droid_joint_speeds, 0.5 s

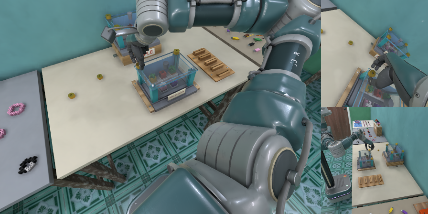R joints 131 74 -121 129 70 -75 67, 470 -258 123, 0 0 -100, 98 -19 0, 31, tips 15 24 125, 24 70 125, 6 70 125, -10 40 65, -22 40 57. Torso joints 527. Base. Head -41 57. Camera 105 -50 455, 41 -36 -84, -65 -76 0

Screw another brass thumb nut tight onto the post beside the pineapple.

[-0.06, 0.16, 0.01, -0.45, 1.18, 0.49, -2.49, 0.67, 0.000, 0.000, 0.000, 0.000, 0.000, 0.000, 0.000, 0.000, 0.000, 0.000, 0.000, 0.000, 0.002, -0.002, 0.002, -0.001, 0.000, 0.000, 0.000, 0.00, 0.00]
